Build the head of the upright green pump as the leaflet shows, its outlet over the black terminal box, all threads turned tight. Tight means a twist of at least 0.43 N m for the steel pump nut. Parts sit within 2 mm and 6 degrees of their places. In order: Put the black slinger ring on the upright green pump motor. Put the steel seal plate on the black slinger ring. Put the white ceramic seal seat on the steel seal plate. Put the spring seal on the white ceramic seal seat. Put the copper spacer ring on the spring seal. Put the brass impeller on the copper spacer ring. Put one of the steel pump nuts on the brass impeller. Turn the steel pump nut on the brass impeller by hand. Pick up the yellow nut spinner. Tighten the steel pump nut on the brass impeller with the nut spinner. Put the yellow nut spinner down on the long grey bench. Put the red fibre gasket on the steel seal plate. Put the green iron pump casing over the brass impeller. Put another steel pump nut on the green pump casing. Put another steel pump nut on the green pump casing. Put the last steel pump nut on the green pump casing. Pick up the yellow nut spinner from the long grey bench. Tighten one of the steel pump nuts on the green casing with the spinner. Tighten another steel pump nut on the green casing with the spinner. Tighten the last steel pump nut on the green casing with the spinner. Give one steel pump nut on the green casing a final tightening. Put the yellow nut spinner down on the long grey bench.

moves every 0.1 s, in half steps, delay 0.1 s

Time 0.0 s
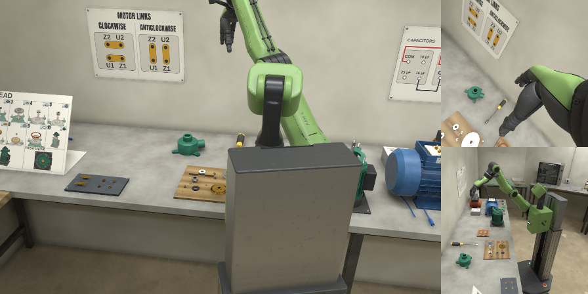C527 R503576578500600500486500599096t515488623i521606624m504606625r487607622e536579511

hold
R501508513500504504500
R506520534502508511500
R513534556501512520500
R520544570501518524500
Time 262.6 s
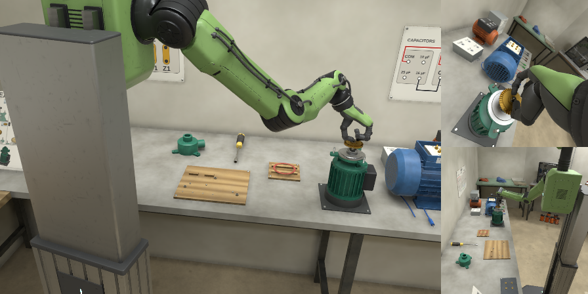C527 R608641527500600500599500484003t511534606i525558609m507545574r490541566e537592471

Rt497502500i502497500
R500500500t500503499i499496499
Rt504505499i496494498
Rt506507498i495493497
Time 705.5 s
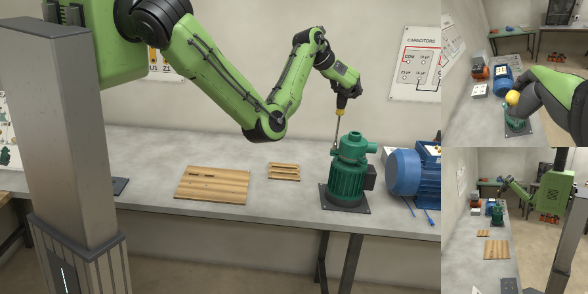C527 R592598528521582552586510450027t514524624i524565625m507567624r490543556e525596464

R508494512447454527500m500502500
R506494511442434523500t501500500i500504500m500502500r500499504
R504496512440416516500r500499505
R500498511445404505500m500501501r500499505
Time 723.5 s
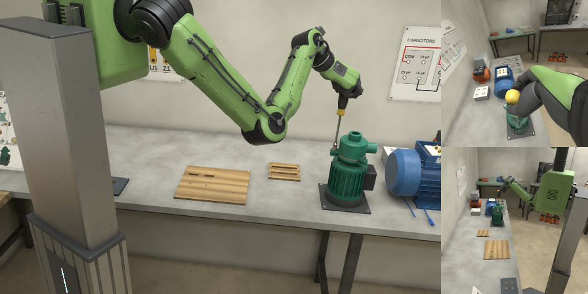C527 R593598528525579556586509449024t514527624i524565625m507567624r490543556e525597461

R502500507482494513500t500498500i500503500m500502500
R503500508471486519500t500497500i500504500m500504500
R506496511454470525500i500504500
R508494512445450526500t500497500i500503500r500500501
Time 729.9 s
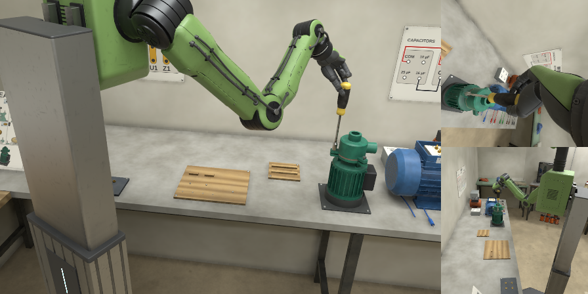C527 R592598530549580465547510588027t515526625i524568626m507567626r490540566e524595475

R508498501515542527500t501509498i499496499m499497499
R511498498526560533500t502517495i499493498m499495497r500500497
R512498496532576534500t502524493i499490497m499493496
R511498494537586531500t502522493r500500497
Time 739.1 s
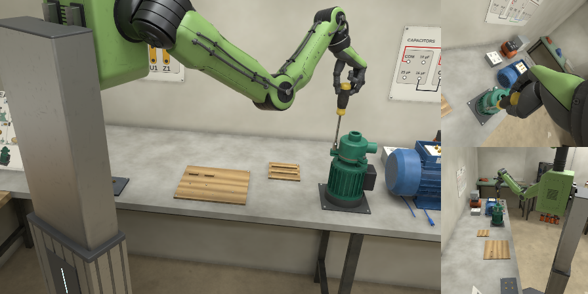C527 R593598529490599493598511515023t515526624i524564625m506565624r490540560e531584482

R497502492550586493500
R492504493558578484500r500501498
R490506492563568475500
R490508494560548472500
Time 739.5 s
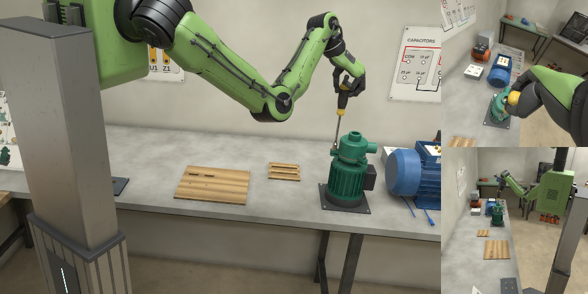C527 R593598529504594533592510462023t515527624i524563625m506566624r490541557e530589475

R491508495551526472500r500502499
R496506500531510482500
hold
R500504506
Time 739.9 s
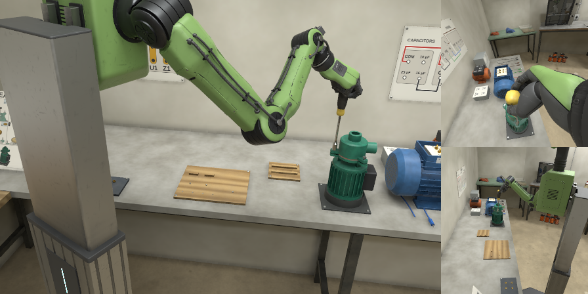C527 R592598528525579556586509449023t514527624i524563625m506566625r490543556e525597461

hold
Rt502516496i499495498m500492498
R499502502499500504500t501505499i500498500m500497500
R500502504493498506500t500499500i500501500m500501500
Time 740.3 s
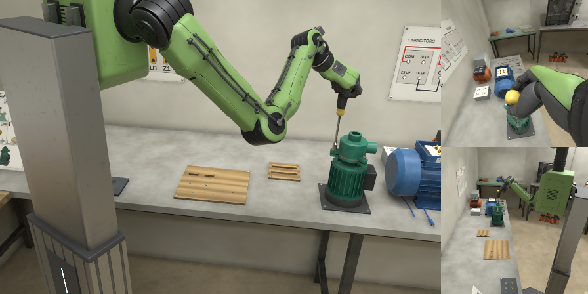C527 R592598528525579556586509449024t514526624i524563625m507566625r490543556e524598460

R503502508483494511500t500498500i500502500m500502500
R505500508472488517500t500497500i500504500m500503500
R506496511458474525500t500497500i500505500m500504500
R508494512447454527500
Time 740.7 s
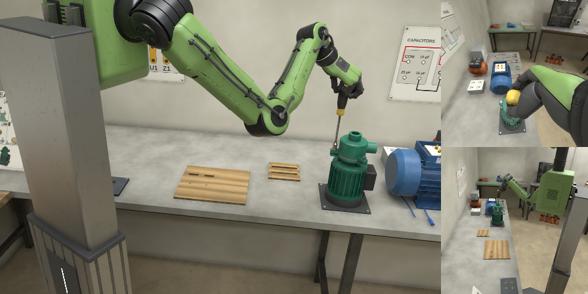C527 R593598529514588545588510453030t514523625i524567625m507569625r490543556e526595467

R506492511440432522500i500504500m500501500r500498504
R505496510441414514500t501500500r500497506
R500498511447404505500r500498508
R498500510450400496500i499500500
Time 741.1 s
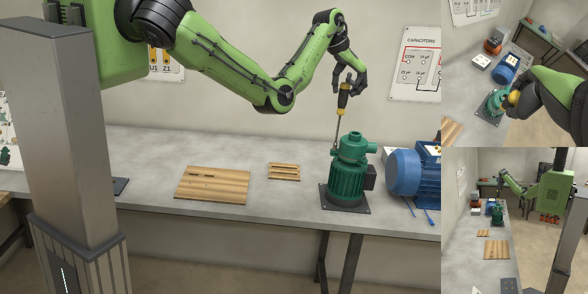C527 R593598530489599504599511498034t514522624i524571625m507571625r490541560e531585479

R494500510454400487500r500500504
R490502509455400478500
R487502506457402466500
R486504503460408459500r500500501
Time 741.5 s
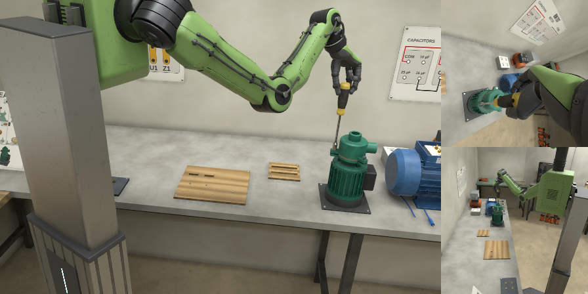C527 R593598530517593467574510567034t515522624i523571625m507571625r490540565e528588481

R487504501468426460500
R489504500479448466500
R494502500489472479500
hold
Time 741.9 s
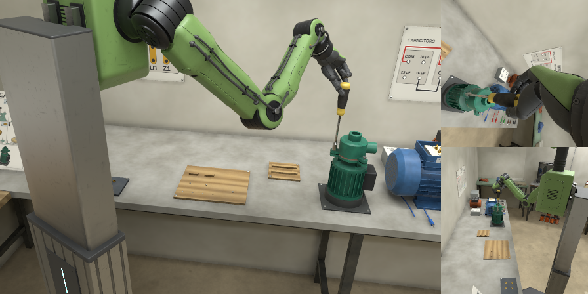C527 R592598530551579466545510589034t515522624i523571625m507571625r490540566e524595476

hold
R501500503501502503500t500503500i500497500m500498501
R499500502500504504500t500506500i500495500m500496501
R500498500502508507500i500495500m500495500
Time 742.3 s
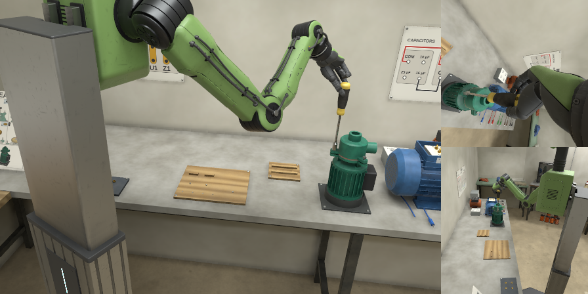C527 R592598530552578466544510589032t515523625i523570625m507570625r490540566e523596475

R502498501505514510500t500500499i500499500m500497500
R506498500510528519500t501508498i500496499m499496498r500500499
R508498501518542526500t501517496i499493498m499494497r500500497
R511498500526560533500t502523494i499490497m499491496
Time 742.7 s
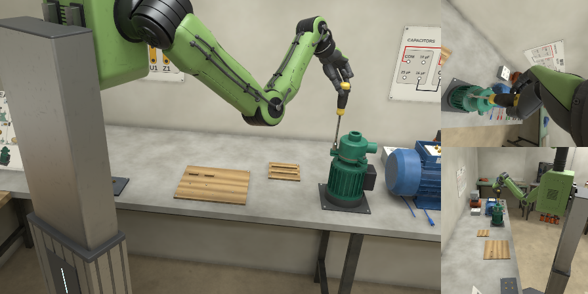C527 R592598530538585464555510583029t515524624i524568626m506567625r490540566e525593478

R510496497532576534500t502521494r500500497
R511498494535584531500i499490497r500500497
R509498493538588523500m500492498
R505498491541590516500r500500497
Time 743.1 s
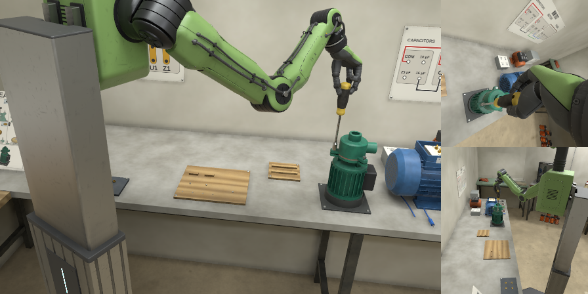C527 R593598530499597476589512545026t515526624i524567625m506567624r490541561e530585482

R502500490544592508500
R499500491547590501500r500501497
R495500492550586493500t502517496i499491498m500493499r500501497
R492502493558578484500t502519494i498490497m500492498
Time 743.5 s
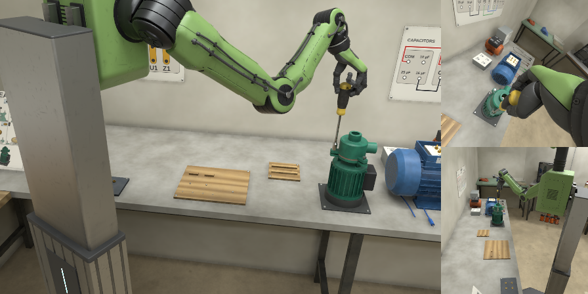C527 R593598529491599513598511486026t515526624i524567625m506567624r490541558e531585480

R490504492562568477500t502520494r500501498
R492506493560546472500
R493506495549526472500r500502499
R496504500531510482500
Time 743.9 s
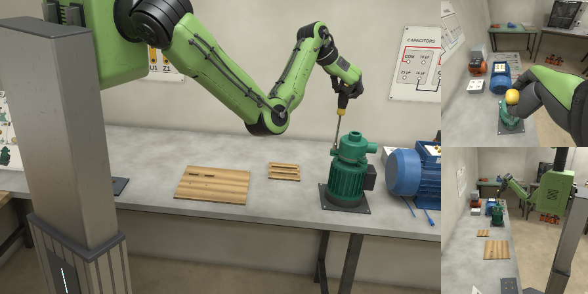C527 R593598528520584550586509451026t514526624i524567625m505567625r490542556e527595467

hold
R500502506
hold
Rt503515496i499492498m501493498
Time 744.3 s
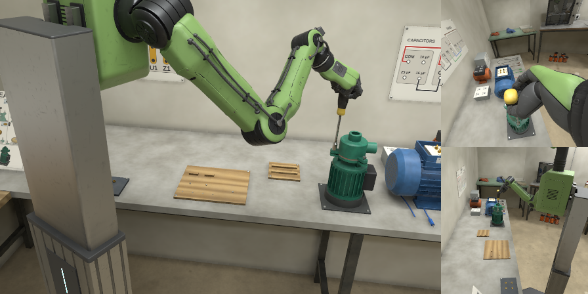C527 R593598528525579557586509449026t513526624i524567625m505568625r490544555e524598460

R499500502499500504500t501505499i500497499m500498499
R501500503493500506500t500499500i500501500m500501500
R504498506485496511500t500498500i500502500m499502500
R505498508472488517500t500498500i500503500m500503501
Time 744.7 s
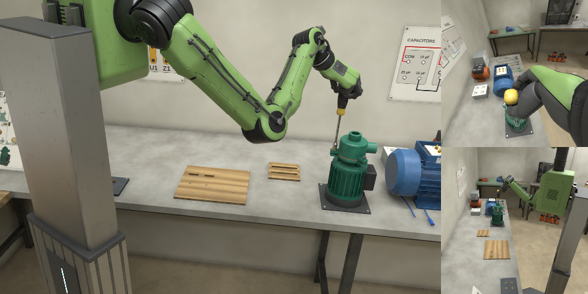C527 R593598528521583552586510450030t513524624i524568625m505569624r490544555e525596464

R506496511457474524500m500502500
R506494511447454527500t500499500m500501500
R506494511442432523500t501499500r500498504
R505496510441414514500r500497506
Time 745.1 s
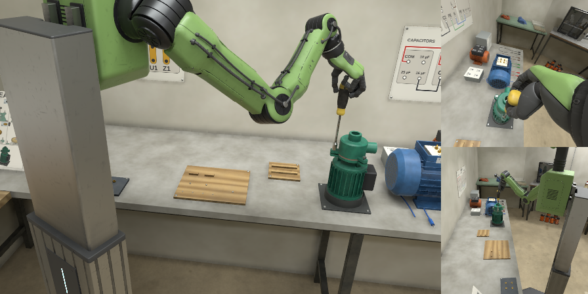C527 R593598529498596527594511468033t513523624i524571625m505571625r490544555e529590474

R501498509445404505500i500501500m501501500r500497506
R496498509450400496500r500499506
R494500510454400487500t501500500
R490502509455400477500r500500503
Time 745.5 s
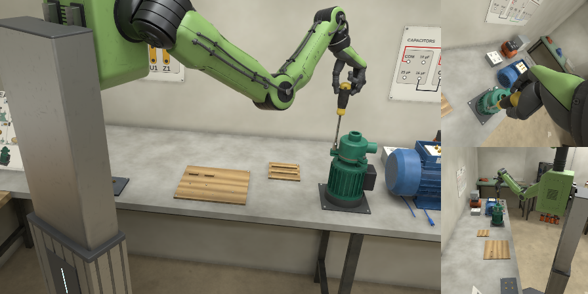C527 R593598530493598483594512531034t514523624i524571625m506571625r490540563e531584482

R487504506457402466500
R486504503460408459500r500500501
R487504501468426460500
R489504500479448466500
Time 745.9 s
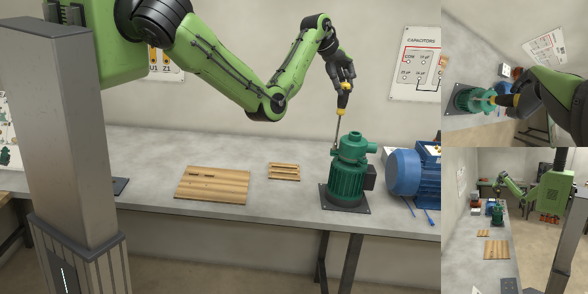C527 R592598530536586464557510581034t515523624i524572625m506572625r490540566e527591479

R496502500488472480500
hold
hold
R499500502
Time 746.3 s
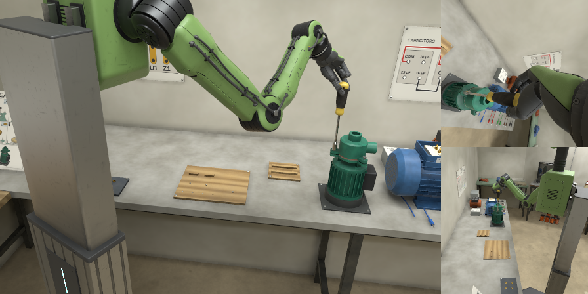C527 R592598530553578466543510590034t515523624i524572625m506572625r490540566e523596475

Rt500502500i500497500m500498500
R498500499502502501500t500504500i500495500m500496500
R500500500501504503500t500504500i500495500
R502500501502506505500t500504500i500495500m500496500
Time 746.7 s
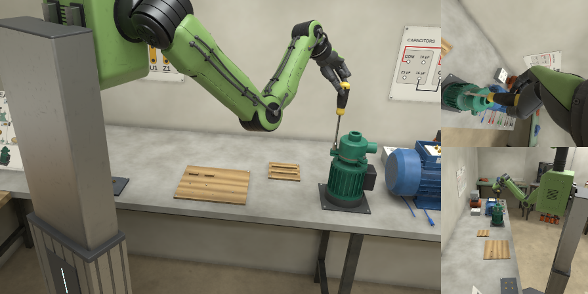C527 R592598530552579466544509589029t515525624i524568626m506569625r490540566e523596475

R502498501505512510500t500499500i500499500m500496501
R504498501508524518500t500501499i499498499m500500501
R506498500514538525500t501510498i499495499m500498499r500500499
R511498500525556531500t502519496i499492498m500495497r500500497
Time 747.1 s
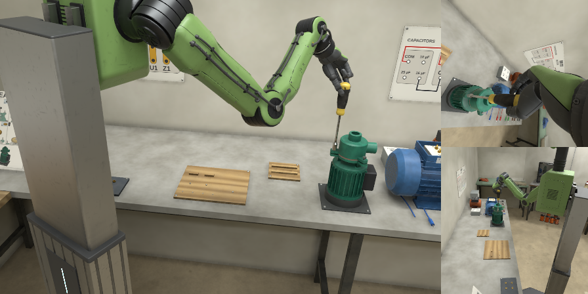C527 R592598530539585464554511584028t515524624i524566625m506567626r490540566e525593477

R512496496532574534500t502521494i499490497m500492496
R511498494535584531500r500500497
R509498493538588525500i498489497m499490497r500500497
R505498491540590518500
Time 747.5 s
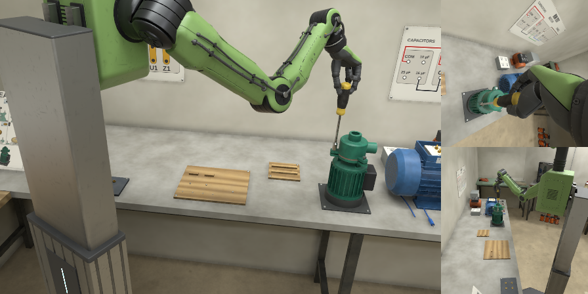C527 R593598530501597475587511547024t515527624i524565625m507567624r490540562e530586482

R504500491543592510500m500491498r500500497
R499500491546590503500
R497502492549586495500t501520494m500492498r500501497
R494502493555580485500
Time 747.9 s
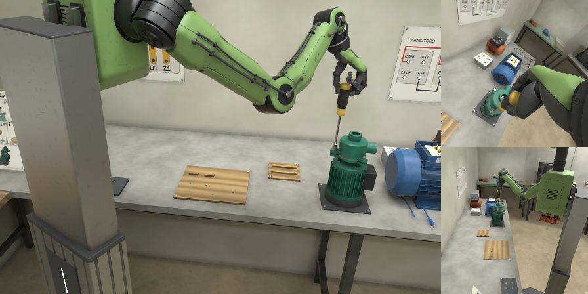C527 R593598529490599510599511489024t515527624i523564625m506566624r490541559e531585480

R491504490562572477500
R490506492560552472500i499491497r500501499
R491506495554530471500
R494506500536512479500
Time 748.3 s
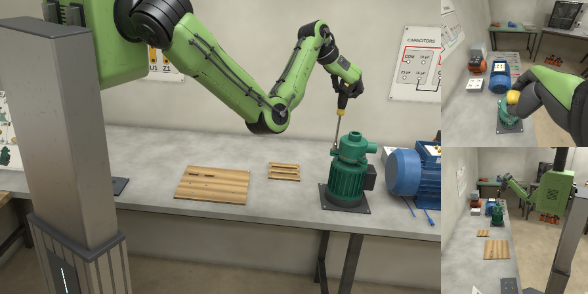C527 R593598528518586549587509451023t515527624i523564625m506566624r490542557e527594468

hold
hold
R502502507497500503500t502517496i499493498m500493499r500501499
R502500505493498506500t501507498i500497499m500497499
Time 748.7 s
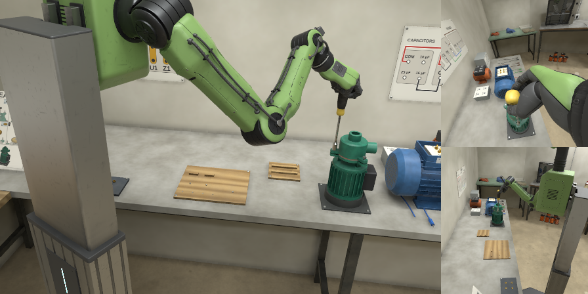C527 R592598528525579556586509449023t514527624i523564625m506567624r490542556e524598460

R502500505485496511500t500499500i500501500m500501500r500499500
R504498506474488518500t500498500i500502500m500502500r500499501
R506496511457472524500t500498500i500503500m500503500
R508496514447454527500t500498500i500503500m500503500
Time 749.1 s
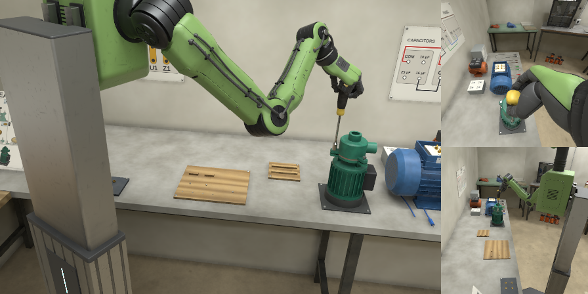C527 R593598529514588545588510453028t514524624i524566625m506568624r490542556e526595467

R508494514440432522500t500498500
R505496510441416514500i500504500m500500501r500499504
R501496509445404505500m500500501r500499505
R496498509450400496500r500499506
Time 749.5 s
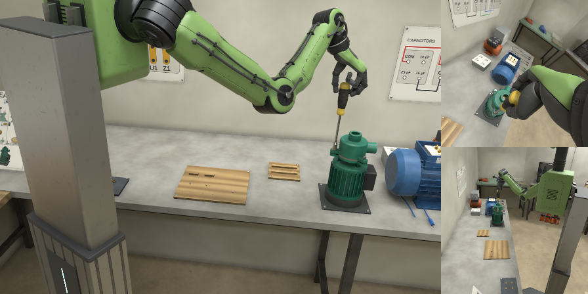C527 R593598530488599499599512506033t514523624i524570625m506570625r490541560e531584481

R494500510454398487500r500499505
R490504509455400478500t501500500m500501500r500499504
R487504506457402466500
R486504503460408459500
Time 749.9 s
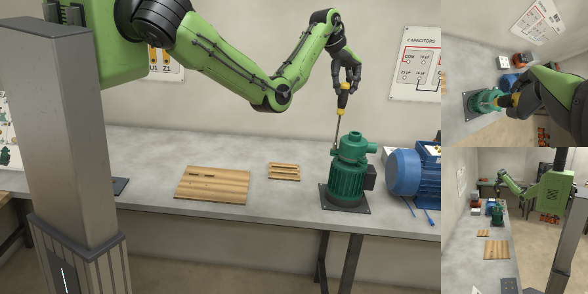C527 R593598530511594469579511561034t515522624i524571625m506571625r490540565e530586482

R487504501468426460500
R489502500479448466500
R496502500488472480500
R499502502497490492500
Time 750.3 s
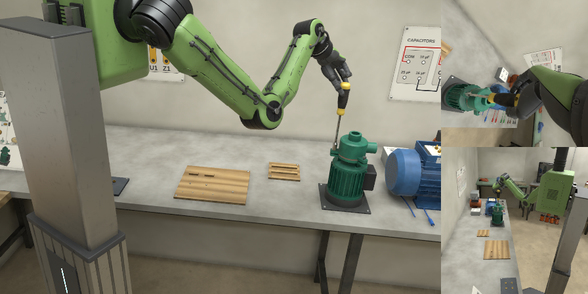C527 R592598530552578466544510589034t515522624i524571625m506572625r490540566e523595475

hold
hold
R500500500501502503500t500504500i500496500m500496500
R500498500500504504500i500495500
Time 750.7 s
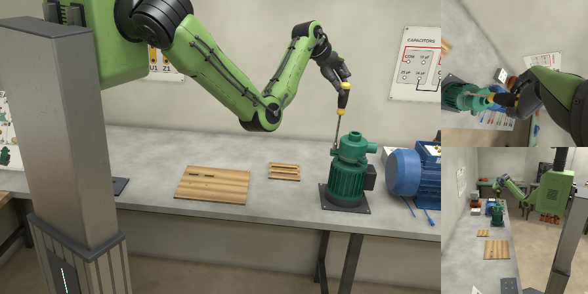C527 R592598530553578466543510590034t515523624i524571625m506571625r490540566e523596475

R500498500502508507500t500504500i500495500m500496500
R502498501505514510500i500499500m500499500
R504498500510526519500t501511498i499496499m500496499r500501499
R506498500518542526500t501519495i499492498m500493498r500500497
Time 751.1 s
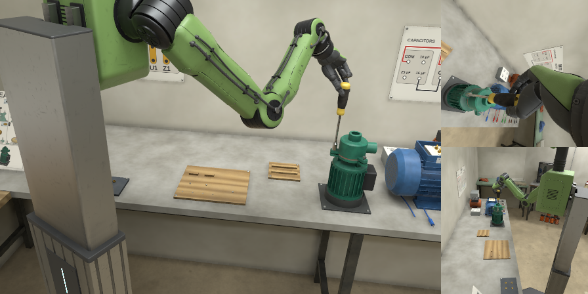C527 R592598530545582465549510586030t515524625i524568626m506569625r490540565e524594476

R511498500526560533500t501520494i499490497m500492497
R512498496531576536500t502520494i499488497m499490497r500500497
R511498494537586531500r500500497
R507498492538590523500
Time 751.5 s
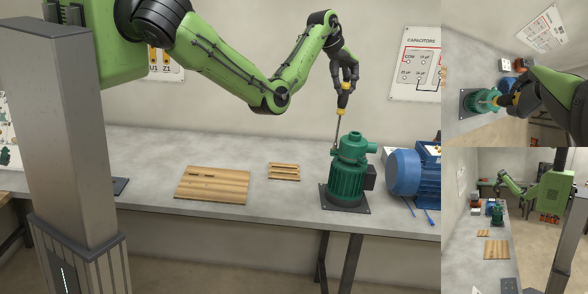C527 R593598530508595470581512558027t515526624i524568626m506567624r490540562e529587482

R505498491541590516500r500500497
R504500491542590508500
R499500491547588501500t501520494m500492498r500501497
R495500492550586493500
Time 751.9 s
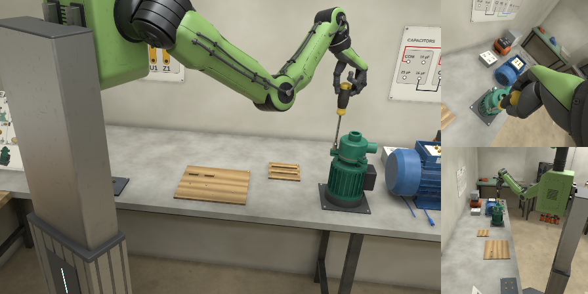C527 R593598529489599502599511501026t515526624i524567626m505567624r490540559e532584481

R492502493558580484500
R490504492563568475500i498490497r500501499
R491506495560546472500
R493506495551526472500
